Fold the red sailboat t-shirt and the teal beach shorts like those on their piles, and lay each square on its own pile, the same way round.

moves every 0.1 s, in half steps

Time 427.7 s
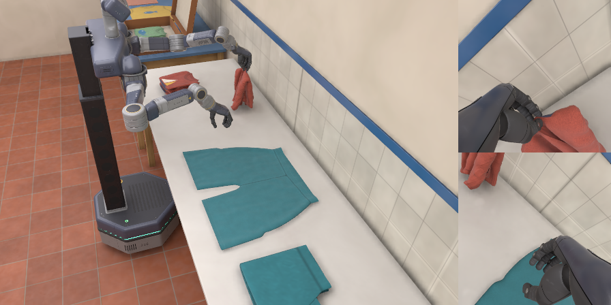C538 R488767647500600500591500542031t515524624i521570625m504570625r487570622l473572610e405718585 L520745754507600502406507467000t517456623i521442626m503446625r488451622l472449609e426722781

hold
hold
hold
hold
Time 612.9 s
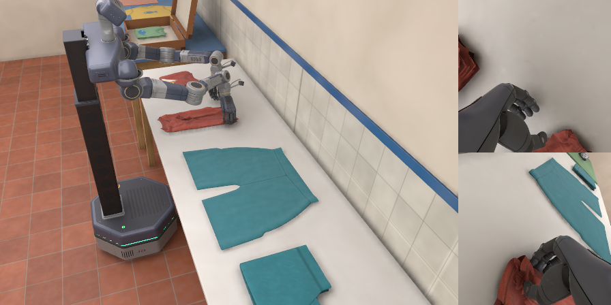C538 R501804714498600508533508406024t515529623i521567624m504570624r488567622l472569610e456737669 L486796761519581445526441423035t515479624i521428625m504428625r487428622l472426609e408744789

R498504499t501511497i500494499m500496499r500498500l500497500
R497502501t501509498i499494499m500496500r500497500l500497500
Rl500497500
R497502501t501506499i500496500m500497500r500497500l500497500
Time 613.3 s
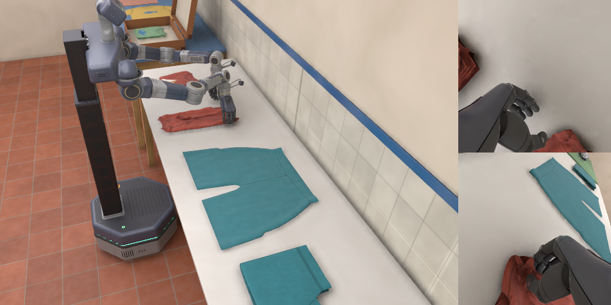C538 R501804715497600508533508406009t516539621i520561624m504565624r488564622l472566610e456737670 L486796761519581445526441423035t515479624i521428625m504428625r487428622l472426609e408744789

Rt501506499i500496500m500497500r500497500l500497500
R496502501i500496499m500497499r500497500l500497500
R496502501t501506499i500496499m500497500r500497500l500497500
R496502501t501506498i500495499m500497500r500497500l500497500
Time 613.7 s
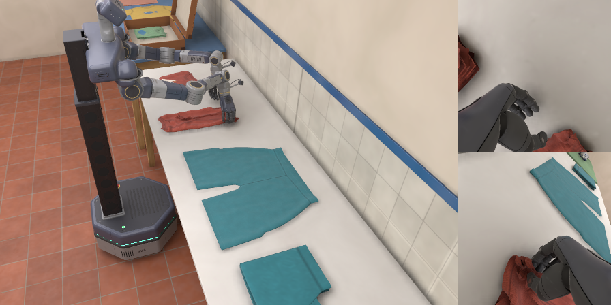C538 R501804715498600507532508406004t516541621i521559624m504562624r488561622l472562610e456737670 L486796761519581445526441423035t515479624i521428625m504428625r487428622l472426609e408744789

R496502501m500497500
R497502503t501506498i500494498m500497499r500498500l500498500
Rr500498500
R495502503l500498500
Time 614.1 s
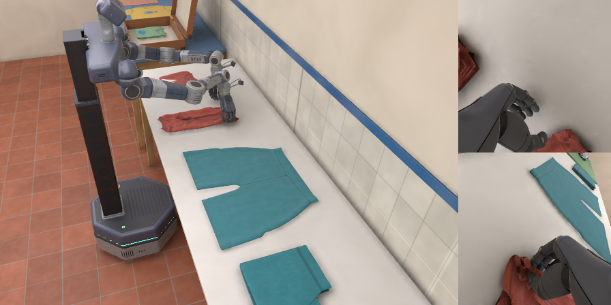C538 R501804716498600507532508406001t516543621i521559624m504559624r488558622l472559610e456737671 L486796761519581445526441423035t515479624i521428625m504428625r487428622l472426609e408744789

R495502503t501506498
R495502503r500499500
R497502503m500498500
R497502503
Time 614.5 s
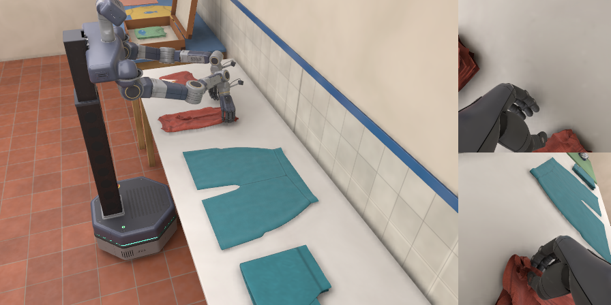C538 R501804716498600507532508406001t516543621i521559624m504559624r488557622l472558610e456737672 L486796761519581445526441423035t515479624i521428625m504428625r487428622l472426609e408744789

Rt500506498i499493499
R496502501m501497499r500499500
Rt501507498i499493498
Rt501508497i500493497m500497499r500498500l501499500
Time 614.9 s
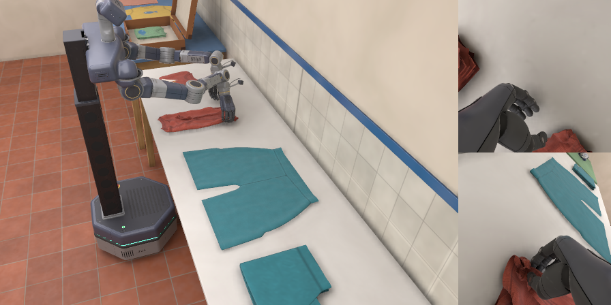C538 R501804717498600507532508406001t516542621i521558625m504559624r488556622l472558610e456737672 L486796761519581445526441423035t515479624i521428625m504428625r487428622l472426609e408744789

Rm500497499
hold
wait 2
R499502497506500502500
R499500497513500504500
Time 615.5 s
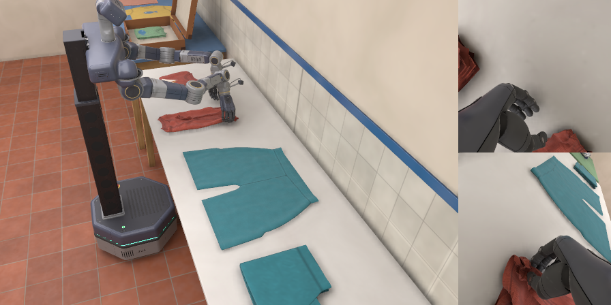C538 R501804717497599510532511406001t516543621i521559624m504558624r488555622l473557610e456737671 L486796761519581445526441423035t515479624i521428625m504428625r487428622l472426609e408744789

R497498495517500506500
R498498493519500506500 L499498497
R501498492521500507500 L500498494502500501500
R500496494523500507500 L499498489506500502500
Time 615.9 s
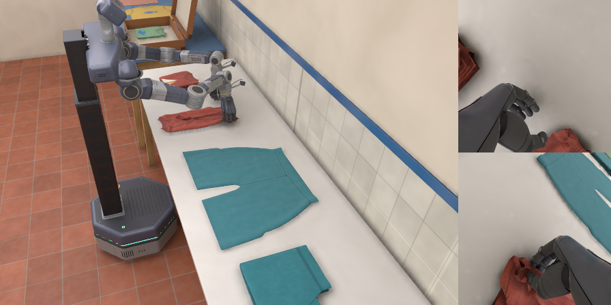C538 R501803716492597525531526409001t516543621i521558624m504558624r488555622l473557610e458739662 L487796761518582445527442423035t515479624i521428625m504428625r487428622l472426609e409744789

R501496492524500510500 L500498487508500502500
R501496492526500511500 L500498487508500501500
R501496492527500509500e502508456 L502498486508500501500
R501496492525500508500 L502498486510500503500
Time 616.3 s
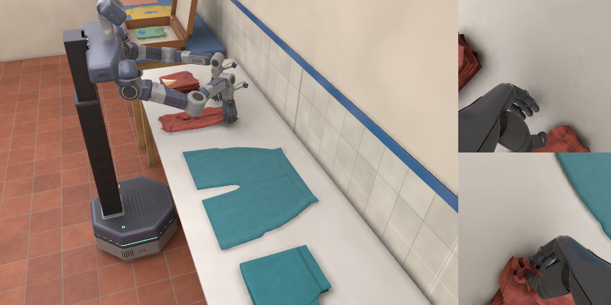C538 R501802715486589543529545416001t516543621i521558624m504558624r488555622l473557610e458741652 L487796758517585451527448419035t515479624i521428625m504428625r487428622l472426609e411743786

R501496492525500508500 L501498485511498504500
R500498494525500508500i499493498 L501498485511500504500
R500496494525500508500 L501498485510500503500
R500498494523500507500 L501498485510500503500
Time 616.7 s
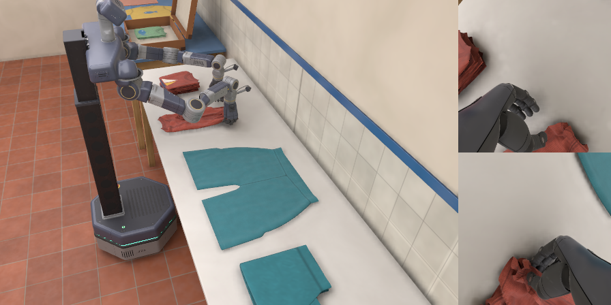C538 R501802715480579558525562426001t516542622i521558625m504558624r488555622l473557610e457745644 L488796755515589458529455415035t515479624i521428625m504428625r487428622l472426609e415741782

R500498494521500507500l500499500 L501500484511500504500
R500498494519500506500t501509497i500493498m500497499 L502500486513500504500
R500498494517500506500 L502500486511500504500
R499498496515500505500 L501500485511500504500
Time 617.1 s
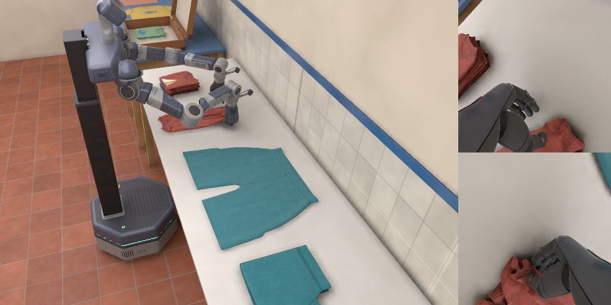C538 R502801714477569569522573435000t516542622i521558625m504557624r488555622l473556610e455749638 L489796752512593466530464412035t515479624i521428625m504428625r487428622l472426609e418739776

Ri500492497m500497499r500499500 L500500487513500504500
Rl500499500 L500500487513500504500
L501500490511500504500
R497498501500500500500 L501500490511500504500
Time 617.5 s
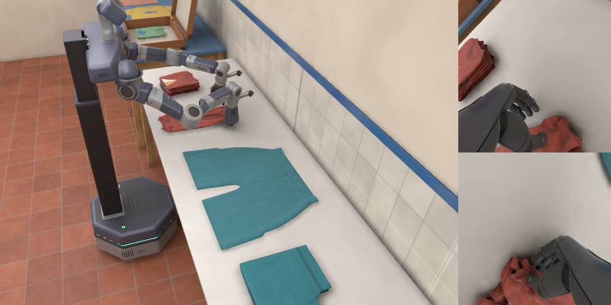C538 R502801714476567570522574437000t516542622i521558625m504557624r488554622l473555610e454750637 L489797750509596475531474409035t515479624i521428625m504428625r487428622l472426609e421737770

L499502489511500504500
L499502489511500504500
L499502491510500503500
L499504491510500503500
